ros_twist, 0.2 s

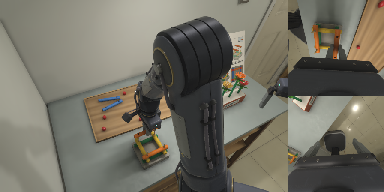R 442 -58 1049, 0 0 -100, 0 -100 0, 110. L 274 402 930, -1 -1 -100, 72 70 -1, 15. Base. Camera -128 320 1557, 67 17 -72, 28 -96 4

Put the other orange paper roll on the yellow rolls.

right_twist: {linear: {x: 0.000, y: 0.000, z: 0.000}, angular: {x: 0.00, y: 0.00, z: 0.00}}
right_gripper: {position: 0.110}
left_twist: {linear: {x: -0.003, y: -0.003, z: -0.072}, angular: {x: 0.00, y: 0.00, z: 0.00}}
left_gripper: {position: 0.012}
cmd_vel: {linear: {x: 0.000, y: 0.000}, angular: {z: 0.00}}
